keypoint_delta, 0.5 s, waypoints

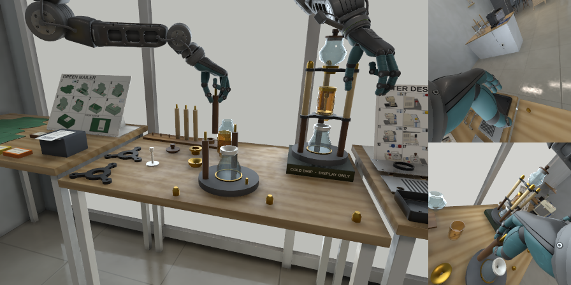R 5 139 882, 5 100 2, 96 -6 27, 13, tips 15 33 124, 24 62 125, 6 60 125, -10 43 56. L 361 72 646, -1 100 0, -45 0 89, 69, tips 15 -5 125, 24 -89 126, 6 -89 125, -10 -40 66. Base. Camera 1146, 0 32 95, 100 -1 0

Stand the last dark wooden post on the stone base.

R582508397513499505490500483t502519494i498490496m500492497r500500500 L500500500502500496498500504t500500500i500500500m500499500r500500500 B500500500
